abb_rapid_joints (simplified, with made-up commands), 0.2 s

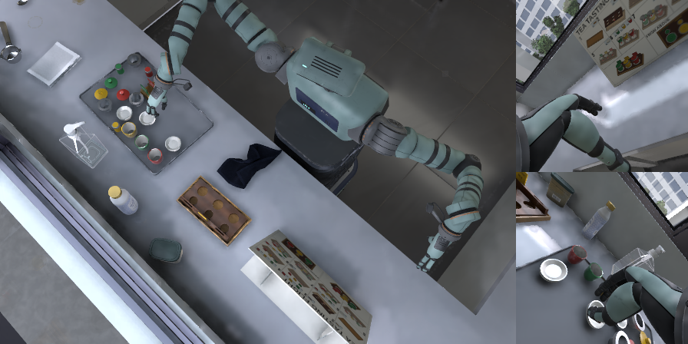R joints 62 117 -58 120 96 -45 49, 476 -429 102, 4 0 -100, 100 -2 4, 19, tips 12 23 104, 17 55 105, 3 55 105. L joints -35 57 80 124 117 -109 48, 253 563 145, 0 -1 -100, -94 -34 0, 81, tips 13 10 103, 18 -89 104, 3 -89 105. Torso joints 171. Base. Camera 781 306 1479, -26 -22 -94, -68 73 2
T_ROB_R: MoveAbsJ [61.8,116.9,-57.8,119.7,95.8,-45.1,48.8], v10, fine, tool0;
T_ROB_R: g_MoveTo 19.1;
T_ROB_R: Set_thumb [12.4,23.3,104.2];
T_ROB_R: Set_index [17.5,54.9,105.4];
T_ROB_R: Set_middle [3.5,55.2,105.4];
T_ROB_L: MoveAbsJ [-34.9,56.8,80.0,123.6,117.2,-108.9,47.7], v10, fine, tool0;
T_ROB_L: g_MoveTo 80.6;
T_ROB_L: Set_thumb [12.7,10.3,103.3];
T_ROB_L: Set_index [17.8,-89.0,104.3];
T_ROB_L: Set_middle [3.5,-89.5,105.3];
Set_torso [170.7];
Set_base [0.0,0.0,0.0];

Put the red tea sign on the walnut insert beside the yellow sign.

T_ROB_R: MoveAbsJ [63.6,122.7,-64.9,115.3,107.1,-39.4,31.1], v300, fine, tool0;
T_ROB_R: g_MoveTo 19.2;
T_ROB_R: Set_thumb [12.4,23.4,104.2];
T_ROB_R: Set_index [17.5,55.1,104.6];
T_ROB_R: Set_middle [3.5,55.3,104.7];
T_ROB_L: MoveAbsJ [-35.0,57.0,80.4,123.5,117.6,-109.0,47.9], v10, fine, tool0;
Set_torso [169.0];
Set_base [0.0,0.1,0.0];
